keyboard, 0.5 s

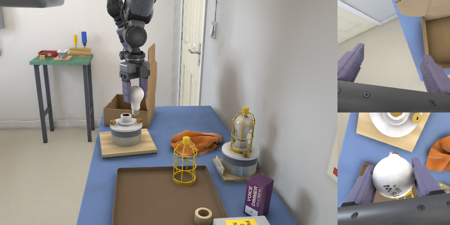R -106 325 1020, 0 100 0, 71 0 70, 59. L -160 241 1553, 42 90 13, -39 31 -87, 94. Base. Camera 549, 1 35 94, 100 -3 0

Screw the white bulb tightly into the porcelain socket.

R> a40 f1 w69 q24 x3
